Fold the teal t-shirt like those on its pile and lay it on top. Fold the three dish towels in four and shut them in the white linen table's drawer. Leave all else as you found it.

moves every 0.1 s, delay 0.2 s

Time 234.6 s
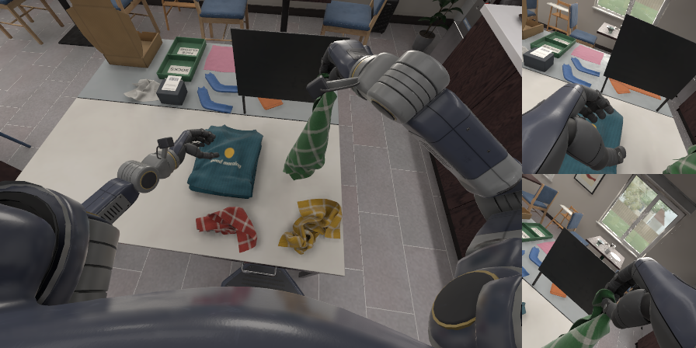C563 R536584353493591542487457589000t515546621i520558625m504557624r487554622l472556609e608585281 L462640348578557525530500405052t515487624i521420626m504420625r488419622l472417610e392603241 E508562

R501499499500491500500
R502498499500491500500
R501498499500490500500e508497491
R501498499500490500500
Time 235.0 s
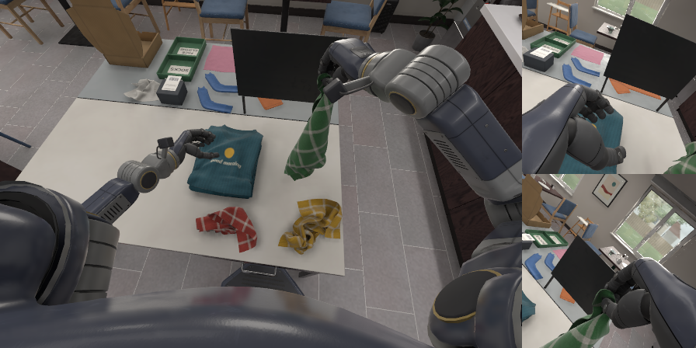C563 R536584353487591540473458587000t515546621i521558625m504557624r487554622l472555609e611586277 L462640348578557525530500405052t515487624i521420626m504420625r488419622l472417610e392603241 E508562

R501499499500490500500
R501498499500490501500
R501498499500490501500r500499500
R501499498500491500500
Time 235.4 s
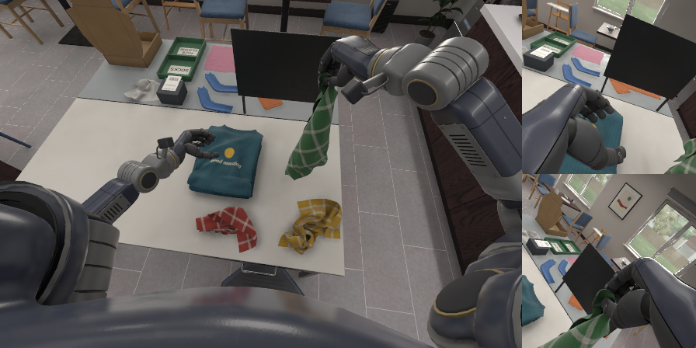C563 R536584354481591538460458582000t515546621i521558625m504557624r487554622l472555609e613585273 L462640348578557525530500405052t515487624i521420626m504420625r488419622l472417610e392603241 E508562

R501499498500492500500
R500499499501494500500
R500499499
hold
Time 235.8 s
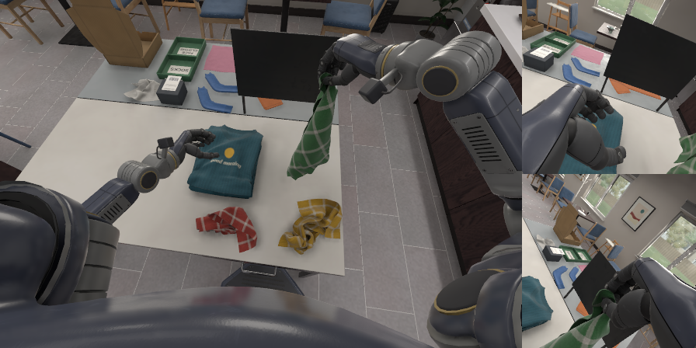C563 R536583353476591535450458576000t515546621i521557625m504557624r487553622l472555609e615585271 L462640348578557525530500405052t515487624i521420626m504420625r488419622l472417610e392603241 E508562

hold
hold
hold
R500500498
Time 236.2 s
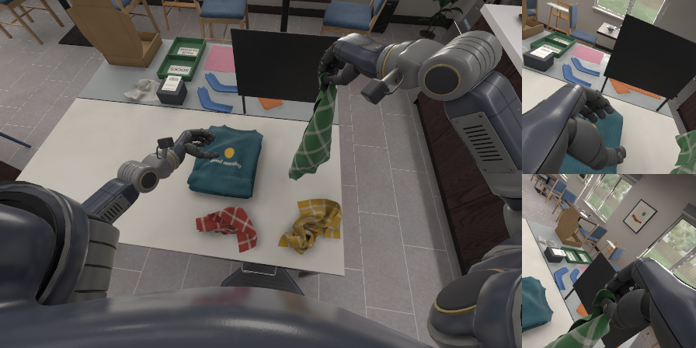C563 R536583354476590535449457575000t515546621i521557625m504557624r487553622l472555609e615585271 L462640348578557525530500405052t515487624i521420626m504420625r488419622l472417610e392603241 E508562

hold
hold
hold
hold
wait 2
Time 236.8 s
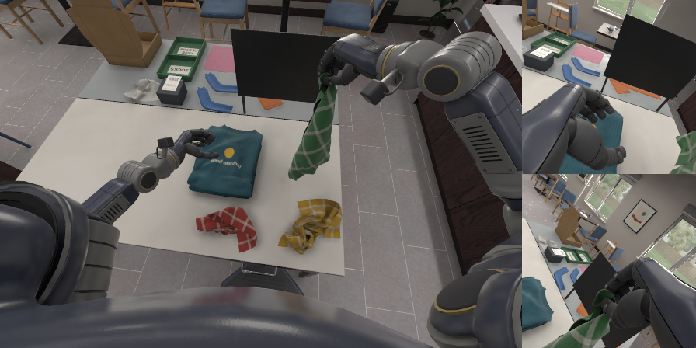C563 R536583353476590535449457575000t515546621i521557625m504557624r487553622l472555609e615585271 L462640348578557525530500405052t515487624i521420626m504420625r488419622l472417610e392603241 E508562

hold
hold
hold
hold
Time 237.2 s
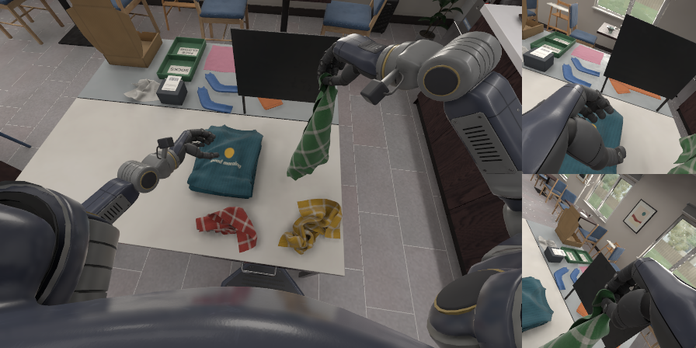C563 R536583353476590535449457575000t515546621i521557625m504557624r487553622l472555609e615585271 L462640348578557525530500405052t515487624i521420626m504420625r488419622l472417610e392603241 E508562

hold
hold
hold
hold
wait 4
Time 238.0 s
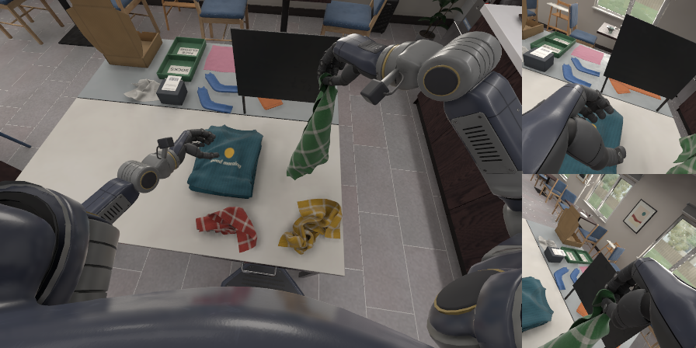C563 R536583353476590535449457575000t515546621i521557625m504557624r487553622l472555609e615585271 L462640348578557525530500405052t515487624i521420626m504420625r488419622l472417610e392603241 E508562

hold
hold
hold
hold
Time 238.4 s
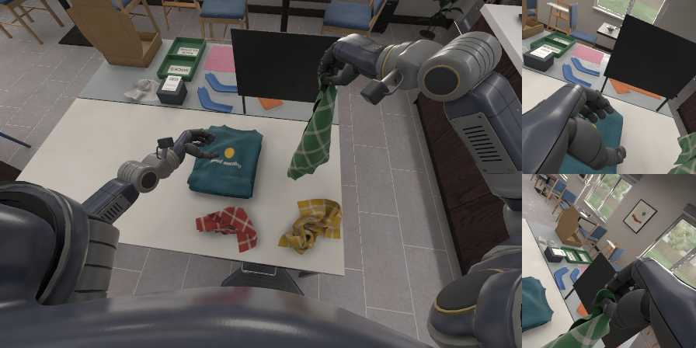C563 R536583353476590535449457575000t515546621i521557625m504557624r487553622l472555609e615585271 L462640348578557525530500405052t515487624i521420626m504420625r488419622l472417610e392603241 E508562

hold
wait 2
L501500500
L506504503501500498500
L514511508502499494500
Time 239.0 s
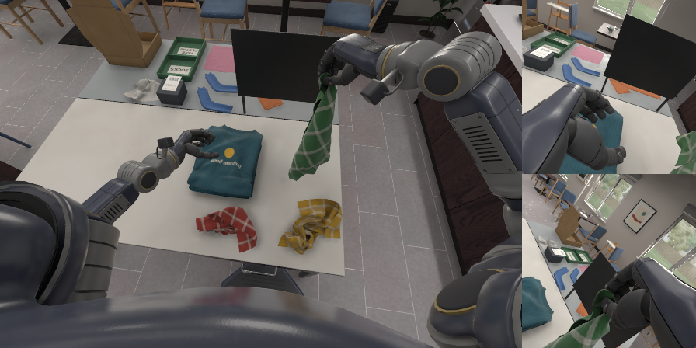C563 R536583353476590535449457575000t515546621i521557625m504557624r487553622l472555609e615585271 L462640348578557525530500405052t515487624i521420626m504420625r488419622l472417610e392603241 E508562

L524520511503498491500
R500500499 L534528512504498490500
L542534508505498489500
L549537501504497489500
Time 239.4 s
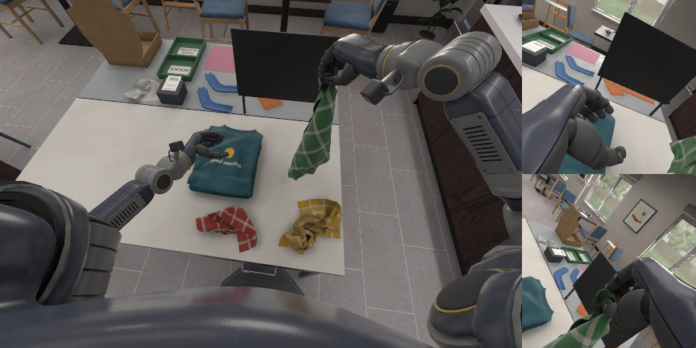C563 R536583353476590535449457575000t515546621i521557625m504557624r487553622l472555609e615585271 L470647352583548528532500405052t515487624i521420626m504420625r488419622l472417610e396607246 E508562

R500499498 L552537493503498490500
L551534485503499492500
L545529481502499494500
L535522481501499495500
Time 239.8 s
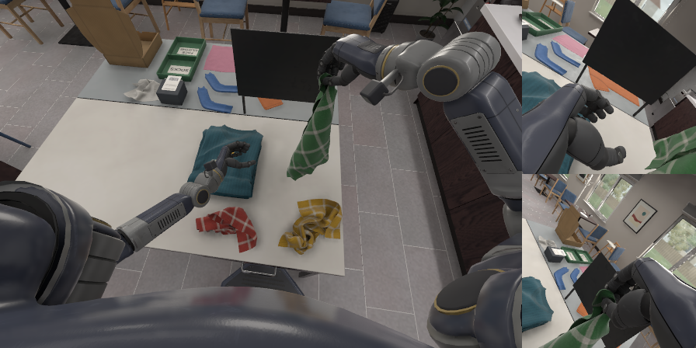C563 R536583353476590535449457575000t515546621i521557625m504557624r487553622l472555609e614585271 L492662352589532533534501406052t515487624i521420626m504420625r488419622l472417610e409618254 E508562

L522513486501500497500
L509505493
L501501498
hold
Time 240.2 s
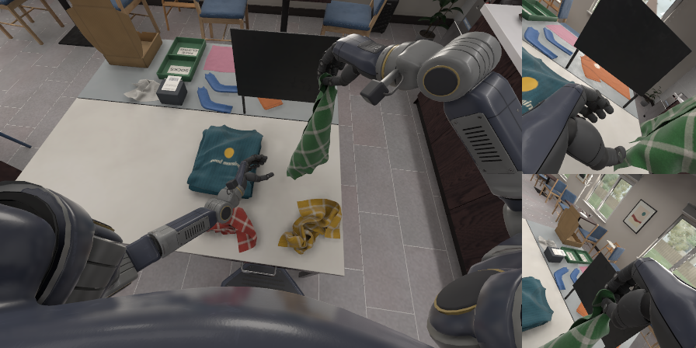C563 R536583353476590535449457575000t515546621i521557625m504557624r487553622l472555609e614585271 L505670346590526534535500406052t515487624i521420626m504420625r488419622l472417610e420624255 E508562

hold
hold
hold
hold
